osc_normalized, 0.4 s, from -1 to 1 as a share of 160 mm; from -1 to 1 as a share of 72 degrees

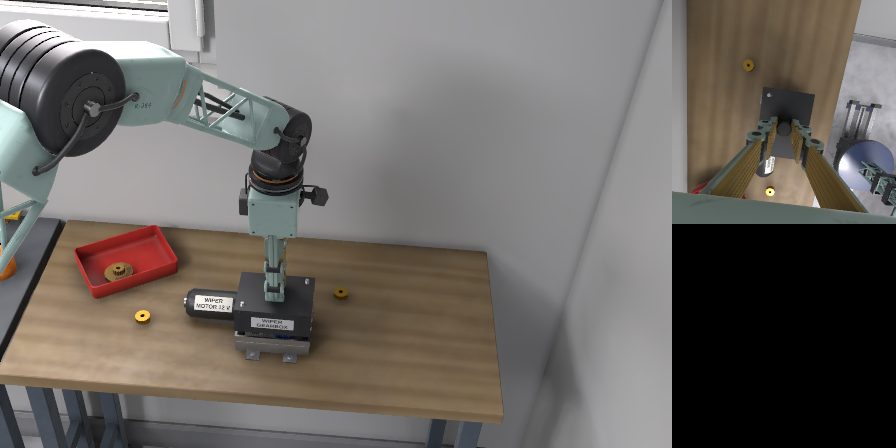R 810 -479 137, 0 0 -100, -100 -1 0, 27. Camera -290 -601 1237, 76 1 -65, 6 -100 5

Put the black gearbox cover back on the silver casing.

[0.001, -0.001, -0.059, 0.000, 0.000, 0.000, 1.00]
